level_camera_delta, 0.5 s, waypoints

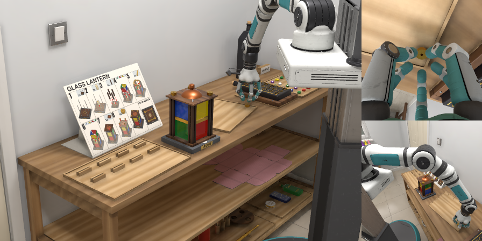R 333 932 2478, 0 100 0, 90 0 43, 34, tips 0 -25 146, 23 -8 146, 15 20 146, -15 20 146, -23 -8 146. Base. Camera 988, 0 39 92, 100 -1 0

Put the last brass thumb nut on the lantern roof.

R501523500500500500501t500501500i500500500m499499500r501499500l501499500 B500500500
